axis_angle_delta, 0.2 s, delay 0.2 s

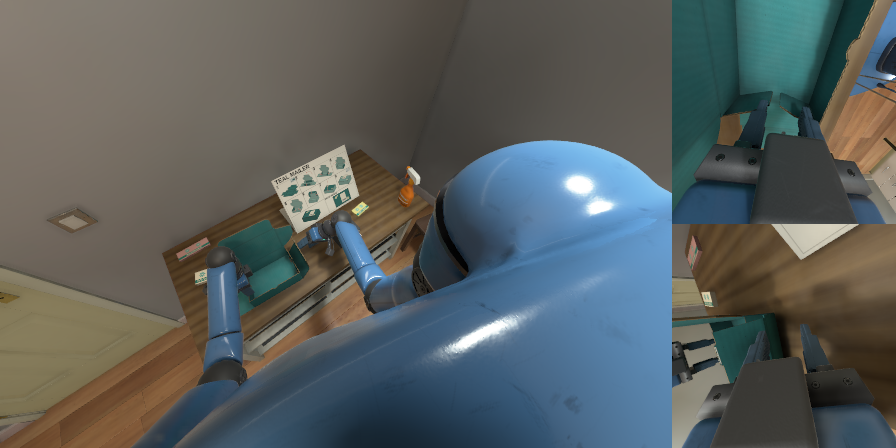R 523 -186 66, 34 57 -74, -3 -79 -62, 46. L 489 86 76, -6 1 -100, -100 4 6, 46. Base. Camera 83 -41 908, 45 -31 -84, -57 -82 0

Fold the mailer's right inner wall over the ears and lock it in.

right position: 0.3 4.6 1.4; rotation: -0.22 -0.78 -0.59 7.4; gripper: 4.6
left position: 0.1 0.1 -1.3; rotation: -0.66 -0.56 0.50 0.5; gripper: 4.6
base: 0.0 0.0 0.0
